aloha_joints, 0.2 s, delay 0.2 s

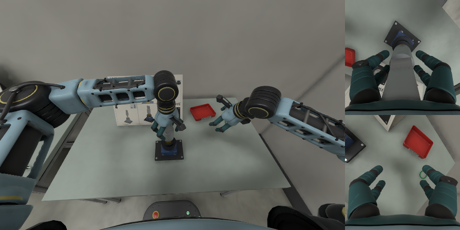R joints 46 73 -45 135 63 -80 98, 451 -240 198, 46 9 -88, 67 -69 28, 79, tips 19 -48 131, 19 48 131, -19 48 131, -19 -48 131. L joints 94 20 -90 104 93 -90 29, 401 2 197, 0 0 -100, -57 82 0, 52, tips 18 34 131, 19 -34 130, -19 -34 131, -19 34 131. Torso joints 690. Base. Camera 131 -5 607, 66 -3 -75, -5 -100 0
[1.638, 0.346, -1.575, 1.809, 1.631, -1.572, 0.501, 0.47, 0.018, 0.034, 0.131, 0.019, -0.034, 0.130, -0.019, -0.034, 0.131, -0.019, 0.034, 0.131, 0.808, 1.271, -0.782, 2.349, 1.107, -1.401, 1.718, 0.71, 0.019, -0.048, 0.131, 0.019, 0.048, 0.131, -0.019, 0.048, 0.131, -0.019, -0.048, 0.131, 0.690, 0.000, 0.000, 0.000]

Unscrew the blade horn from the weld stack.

[1.617, 0.340, -1.552, 1.804, 1.616, -1.598, -0.572, 0.48, 0.018, 0.034, 0.131, 0.019, -0.035, 0.131, -0.019, -0.034, 0.131, -0.019, 0.034, 0.132, 0.809, 1.271, -0.782, 2.349, 1.108, -1.401, 1.718, 0.72, 0.019, -0.048, 0.131, 0.019, 0.048, 0.131, -0.019, 0.048, 0.131, -0.019, -0.048, 0.131, 0.689, 0.000, 0.000, 0.000]
